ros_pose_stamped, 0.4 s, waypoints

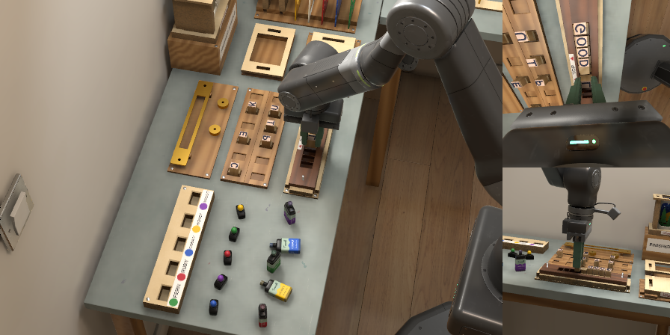R 531 -162 50, 0 -1 -100, -99 -14 0, 17. Camera 250 849 1432, 22 -53 -82, -93 -36 -2
pose: {position: {x: 0.5312, y: -0.1619, z: 0.0498}, orientation: {x: 0.757, y: -0.654, z: 0.001, w: 0.003}}
gripper: {position: 0.0169}

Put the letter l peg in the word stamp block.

pose: {position: {x: 0.5316, y: -0.1626, z: 0.0426}, orientation: {x: 0.757, y: -0.654, z: 0.001, w: 0.003}}
gripper: {position: 0.0000}
